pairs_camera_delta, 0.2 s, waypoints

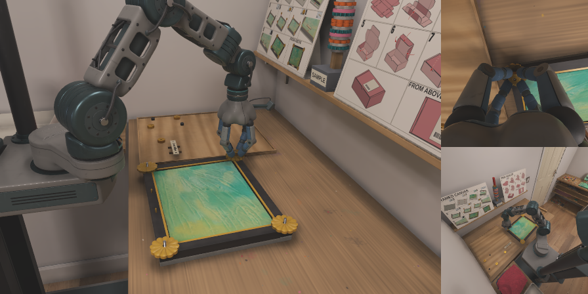R 45 7 1044, -1 90 43, -62 34 -71, 19, tips 0 -19 157, 19 0 157, 0 20 158, -20 0 157. Base. Camera 520, 1 -90 -44

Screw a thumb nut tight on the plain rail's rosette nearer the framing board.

position x=+0 y=-1 z=-1 rotation rx=+0.2 ry=+0.1 rz=-0.3 grip=-15 thumb thumb_x=+0 thumb_y=+8 thumb_z=-4 index index_x=-13 index_y=+0 index_z=-7 middle middle_x=+1 middle_y=-13 middle_z=-6 ring ring_x=+12 ring_y=+0 ring_z=-6 | base forward=+0 left=+0 turn_left=+0.0
